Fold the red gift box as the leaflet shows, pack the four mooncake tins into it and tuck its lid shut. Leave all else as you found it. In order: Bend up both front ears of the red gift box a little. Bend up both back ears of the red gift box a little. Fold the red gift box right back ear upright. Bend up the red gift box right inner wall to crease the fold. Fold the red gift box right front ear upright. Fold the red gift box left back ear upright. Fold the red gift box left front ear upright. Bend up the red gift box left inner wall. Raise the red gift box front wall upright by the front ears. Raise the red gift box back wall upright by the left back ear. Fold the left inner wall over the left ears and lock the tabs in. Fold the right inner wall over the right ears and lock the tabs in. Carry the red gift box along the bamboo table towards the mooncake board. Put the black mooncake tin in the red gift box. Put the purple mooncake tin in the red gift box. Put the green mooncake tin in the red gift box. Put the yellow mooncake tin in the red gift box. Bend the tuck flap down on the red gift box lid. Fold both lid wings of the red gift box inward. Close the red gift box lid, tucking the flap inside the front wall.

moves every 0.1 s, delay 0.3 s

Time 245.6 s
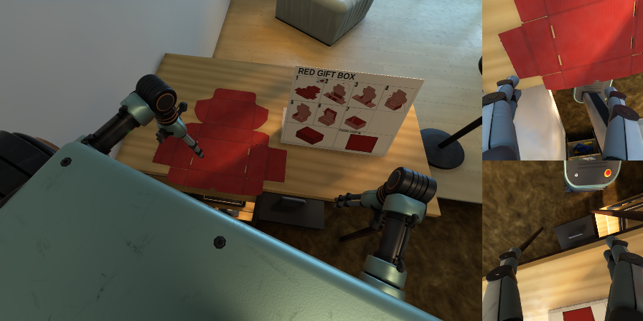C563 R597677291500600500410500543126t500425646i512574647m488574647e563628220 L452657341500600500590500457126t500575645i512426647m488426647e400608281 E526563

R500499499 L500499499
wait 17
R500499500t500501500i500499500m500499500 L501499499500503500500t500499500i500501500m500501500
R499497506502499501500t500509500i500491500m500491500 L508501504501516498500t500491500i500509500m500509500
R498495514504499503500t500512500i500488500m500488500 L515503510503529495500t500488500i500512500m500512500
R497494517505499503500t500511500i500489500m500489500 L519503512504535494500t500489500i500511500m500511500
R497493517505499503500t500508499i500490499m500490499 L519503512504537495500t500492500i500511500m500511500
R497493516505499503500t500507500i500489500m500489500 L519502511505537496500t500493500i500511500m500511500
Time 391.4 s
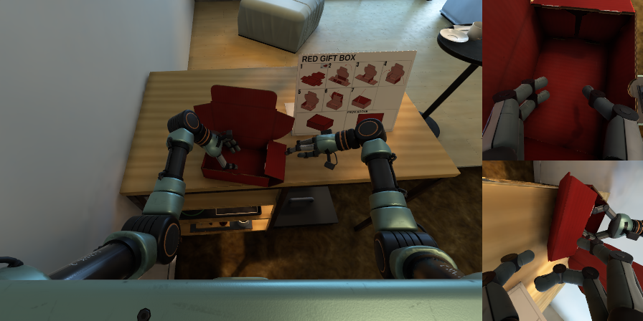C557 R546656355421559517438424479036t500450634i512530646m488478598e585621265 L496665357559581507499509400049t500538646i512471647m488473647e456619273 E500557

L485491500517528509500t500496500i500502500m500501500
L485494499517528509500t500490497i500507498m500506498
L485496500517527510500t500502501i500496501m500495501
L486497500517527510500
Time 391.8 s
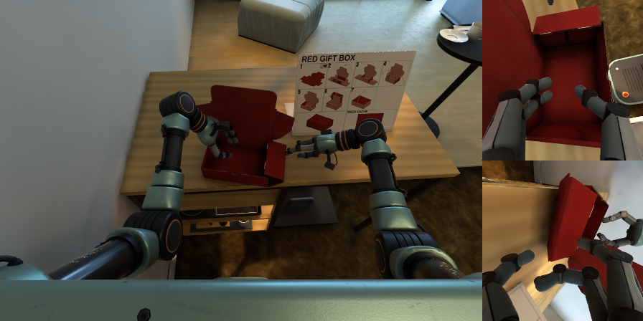C557 R546656355421559517438424479036t500450634i512530646m488478598e584621266 L492652357553584506474523406031t500526645i512477647m488478646e457618275 E500557

L486498502517528509500
L485500503517528509500
L484501504517528510500
L485501504517528510500
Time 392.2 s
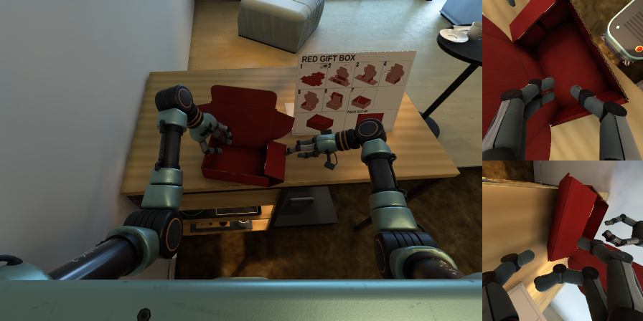C557 R546656355421559517438424479036t500450634i512530646m488478598e584621266 L485650358543590508435538434026t500522645i512479646m488479646e457618276 E500557

L485501504517528509500
L485504504517527509500
L486512504516524508500
L489519503513520507500
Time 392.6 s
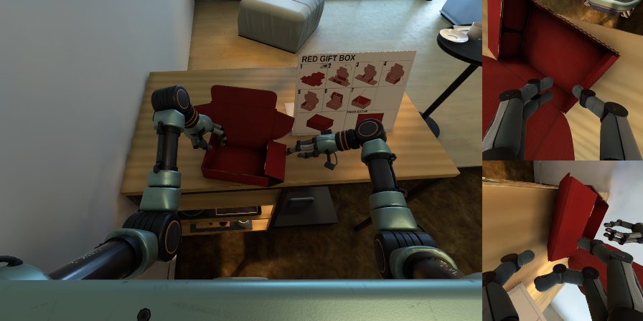C557 R546656355421559517438424479036t500450634i512530646m488478598e584621266 L479651360535592515410538478029t500524645i512477647m488477646e456618274 E500557

L493523501507512504500
L497522500
L500520499
L500516499
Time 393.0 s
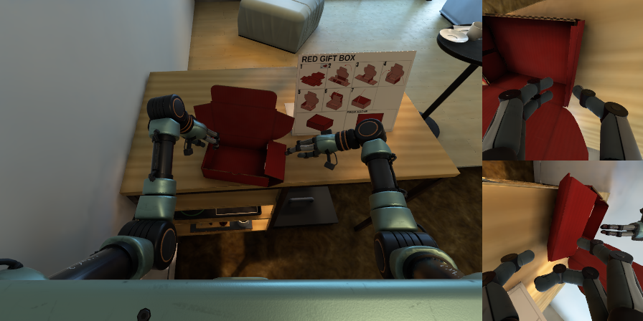C557 R546656355421559517438424479036t500450634i512530646m488478598e584621266 L473656362531592524406526520030t500524645i512477647m488477646e453621271 E500557

L500510499
L500505499501500500500
hold
hold
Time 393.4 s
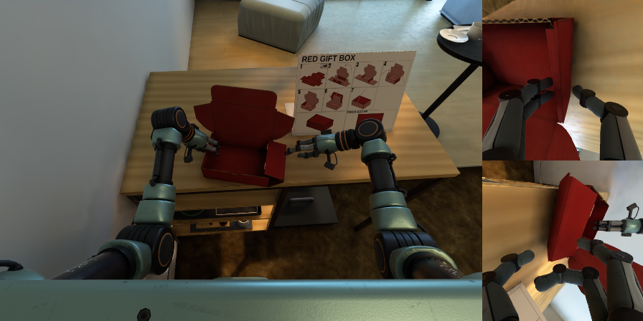C557 R546656355421559517438424479036t500450634i512530646m488478598e584621266 L472665363531592525406525524030t500524645i512477647m488477646e452622269 E500557

hold
L499499499499500496500t500495500i500505500m500505500
L499499499499500492500
L498499499499500494500t500495500i500505500
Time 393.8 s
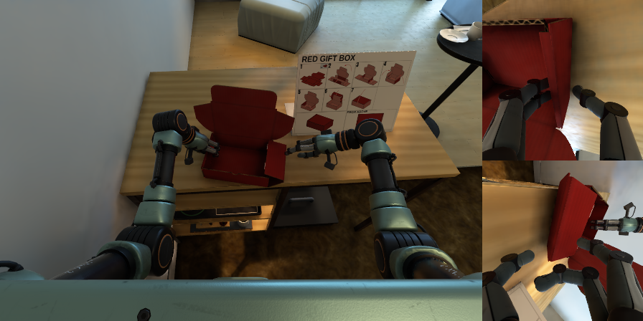C557 R546656355421559517438424479036t500450634i512530646m488478598e584621266 L472667363531592525406525524030t500524645i512477647m488477646e452622269 E500557

Lt500495500i500505500m500505500
Lt500495500i500505500m500505500
Lt500495500i500505500
L501499498500498500500t500495500i500506500m500505500
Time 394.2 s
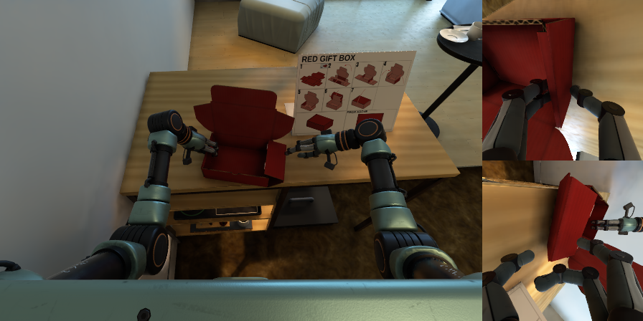C557 R546656355421559517438424479036t500450634i512530646m488478598e585621266 L472667363537590524408532524021t500519645i512482647m488481646e449623269 E500557

L502499497500495500500t500495500i500506500m500505500
L504499495500493500500t500499500i500506500m500505500
L505499495500493500500t500496498i500503498m500503499
L505500495500494500500t500487494i500509496m500509496
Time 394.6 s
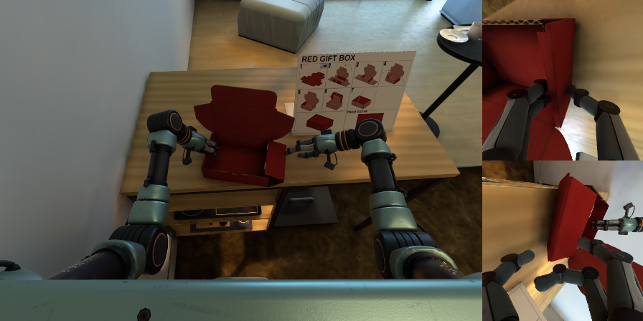C557 R546656355421559517438424479036t500450634i512530646m488478598e584621266 L472667362537590524408532523010t500514646i512487647m488486646e449623269 E500557

L504500496500495500500t500478489i500514493m500514493
Lt500476488i500516493m500517492
Li500516492
hold
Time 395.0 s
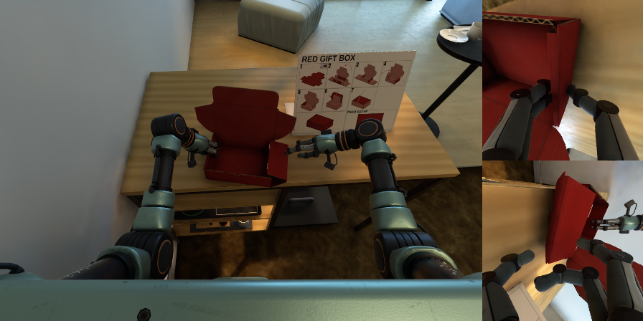C557 R546656355421559517438424479036t500450634i512530646m488478598e584621266 L474667361535590528406532513007t500513645i512490646m488488647e452624266 E500557

Lt500479489m500518492
hold
hold
Rt500521504i500485501
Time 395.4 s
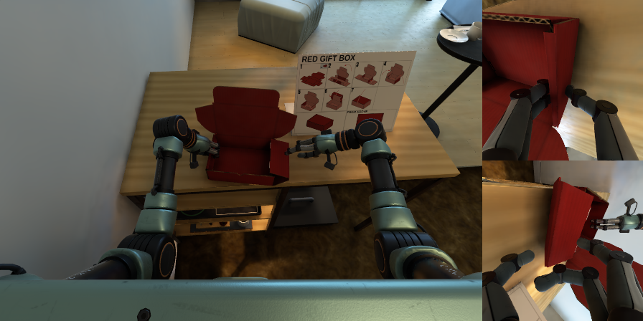C557 R546656355421559517438424479036t500450634i512530646m488478598e584621266 L475667361534590528406532511004t500511645i512491646m488489646e453624265 E500557

Ri500485500
Rt500519504
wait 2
Rt500501501
Rt500499501
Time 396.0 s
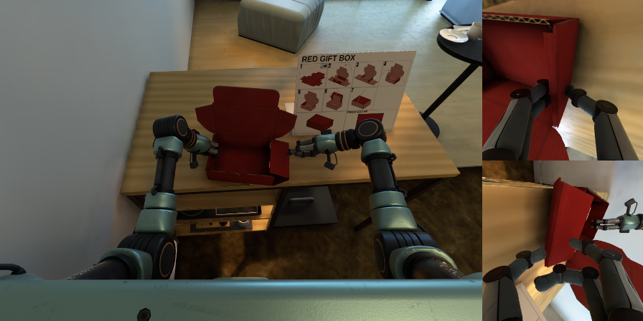C557 R546656355421559517438424479011t500469638i512517647m488478598e584621266 L475667361534590528406532511004t500511645i512491646m488489646e453624265 E500557

Rt500499501
Rt500499501
Rt500499501
Rt500499501
hold
R499500497
R495507489501503503500
R491514481501506507500
R491516484501505507500
R493512495501501505500
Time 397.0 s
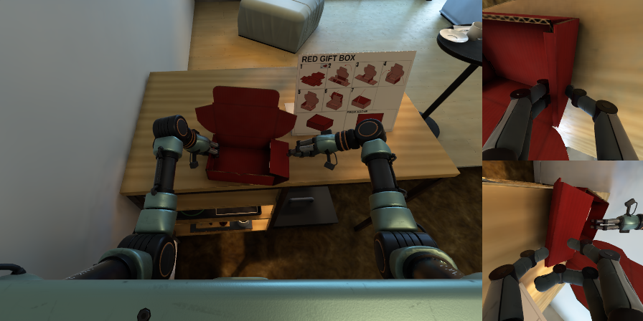C557 R546656355421559517438424479009t500470641i512515646m488478598e584621265 L475667361534590528406532511004t500511645i512491646m488489646e453624265 E500557

R491505500
R488499501i500498500
R486496501i500496500
R486493500i500494500
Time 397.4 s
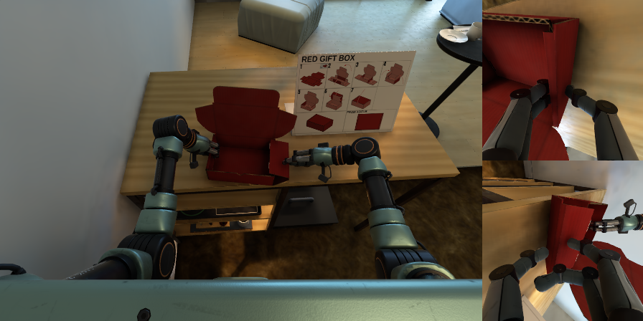C557 R542662350417552522444419481010t500470641i512516646m488478598e584624259 L474667361534590529406532511004t500511645i512491646m488489646e453624265 E500557

R486491500500500500500t500504497i500492500
R486491500500500500500i500493500
R485492500500501496500t500503498i500499500
R486493500499501492500i500502498
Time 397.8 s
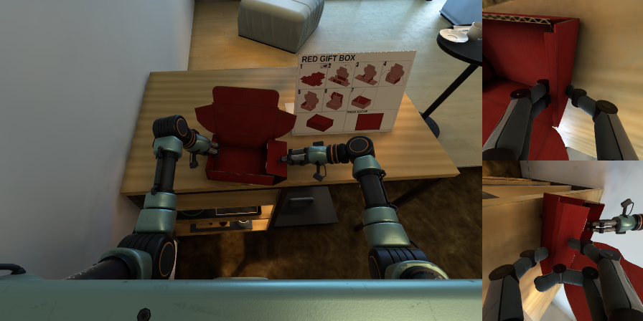C557 R538660351417552522445419482010t500470641i512515647m488478598e581625258 L475667361534590528406532511004t500511645i512491646m488489646e453624265 E500557

R489496500500499490500i500505497
R493500501502497489500i500506498
R496503501502496489500i500503501
R496504500502495489500i500500502
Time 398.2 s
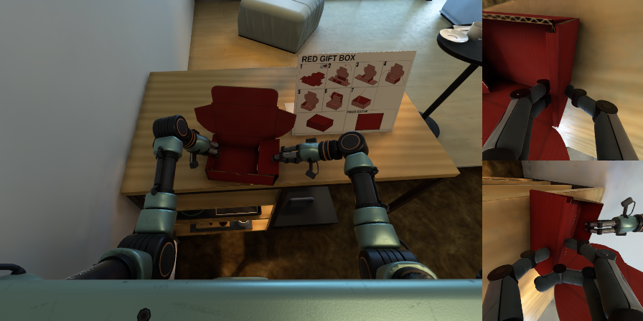C557 R532658351420556522440422483006t500472639i512512647m488478598e576626258 L475667361534590528406532511004t500511645i512491646m488489646e453624265 E500557

R496505500502495489500
R497508499501496491500
R498510498500495497500i500498500
R500511498500495503500i500496499
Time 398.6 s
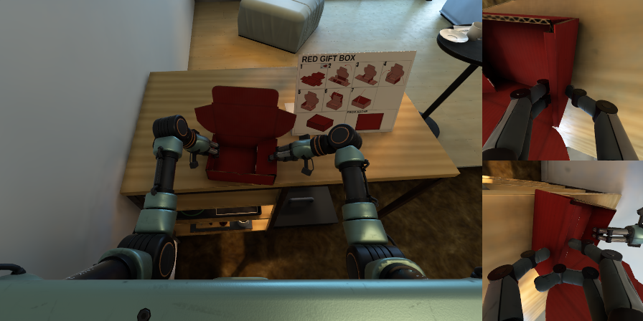C557 R530659351430569519429434477008t500472639i512517646m488478598e570626260 L475667361534590528406532511004t500511645i512491646m488489646e453624265 E500557

R501508498500497504500i500494498 Li500516493m500518491
R501505499i500492497
Ri500491497
R499500499i500491497
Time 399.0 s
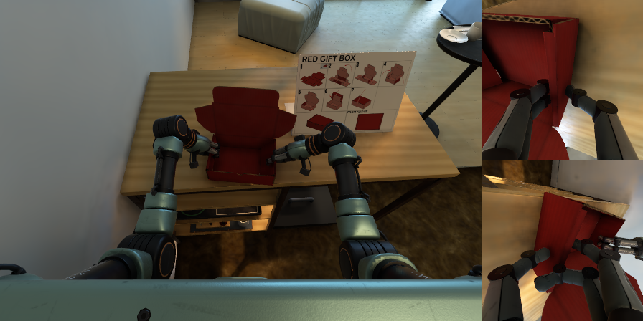C557 R530663351433572515427438471008t500473639i512517647m488478598e568626263 L475667361534590528406532511004t500511645i512491646m488489646e453624265 E500557

hold
hold
hold
hold
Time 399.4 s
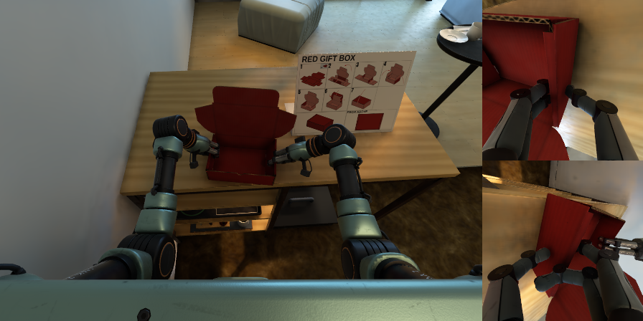C557 R530665351431571515428437471006t500473639i512513646m488478598e569626263 L475667361534590528406532511004t500511645i512491646m488489646e453624265 E500557

hold
Ri500482491
hold
hold
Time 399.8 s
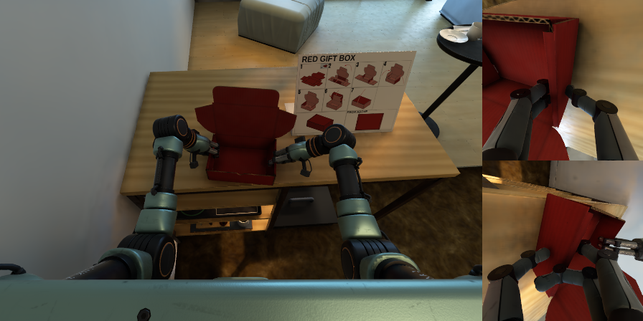C557 R530665351431571515428437471006t500472639i512512646m488478598e569626263 L475667361534590528406532511004t500511645i512491646m488489646e453624265 E500557

Rt500502500i500490495
hold
Ri501491495
Ri501491495
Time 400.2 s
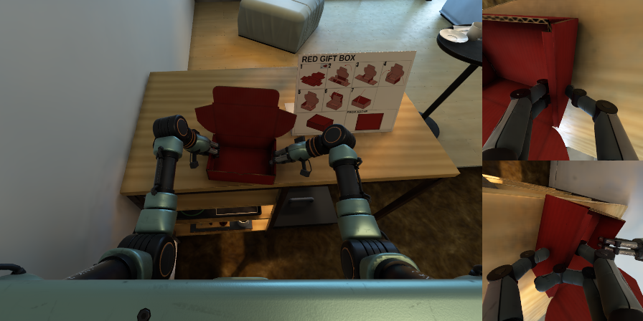C557 R530665351432571515428437471003t500472639i512506643m488478598e568626263 L475667361534590528406532511004t500511645i512490646m488489646e453624265 E500557

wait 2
R498501500499500493500
R496501501498501486500
R495502501498501484500
R496502500498501485500
R497502500499501486500
R498503500499501487500m500502505
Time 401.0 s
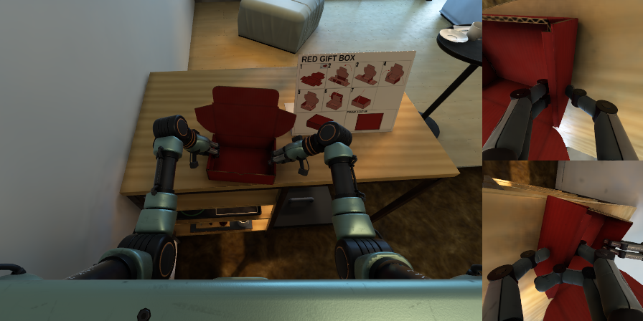C557 R529665352440578515421444473002t500472639i512505642m488478598e564626264 L475667361534590528406532511004t500511645i512490646m488489646e453624265 E500557

R498503499499501490500m500503508
R498503499499501493500m500505512
R498503499499500496500m500508516
Rm500509517
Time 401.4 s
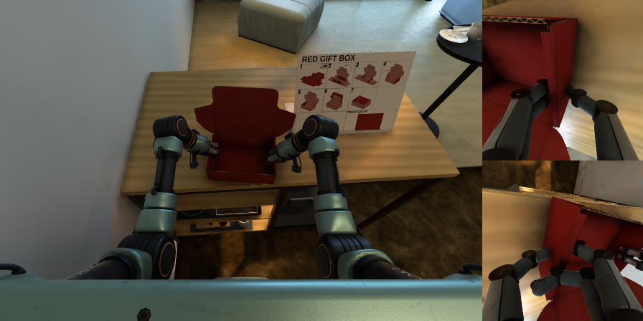C557 R529666352458590514411462475000t500474639i512503642m488476593e555625265 L475667361534590528406532511004t500511645i512490646m488489646e453624265 E500557

hold
hold
R496506499499498498500
R495508500499497497500
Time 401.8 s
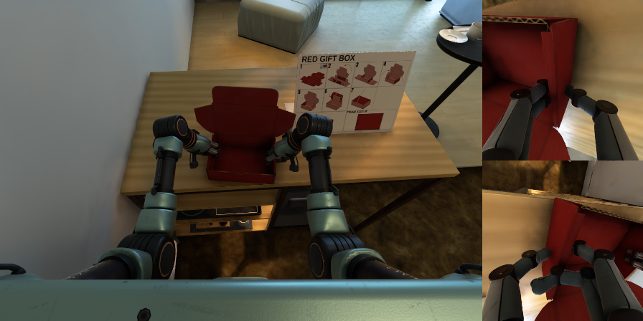C557 R529666352464592514408468476000t500474639i512504642m488476595e551624265 L474667361534590528406532511004t500511645i512490646m488489646e453624265 E500557

R495512500m500503502
R496516499498499499500m500504503
R498519499m500504506
R500521499498499499500m500505514
